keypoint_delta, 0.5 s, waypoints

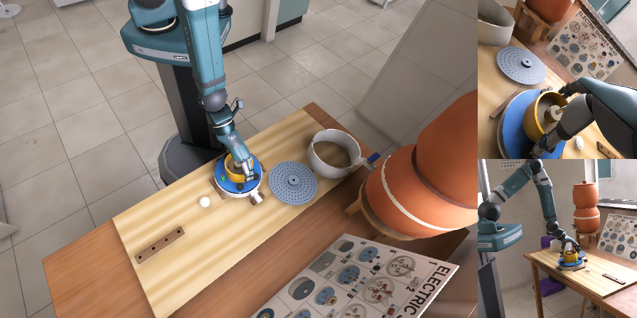R 12 646 372, 0 100 0, 54 0 -84, 96, tips 15 -15 122, 21 110 122, 4 109 124. Base. Camera 748, 1 86 52, 100 -2 0

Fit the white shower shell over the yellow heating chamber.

R506479503498500499501500501t500495497i500503498m501506497
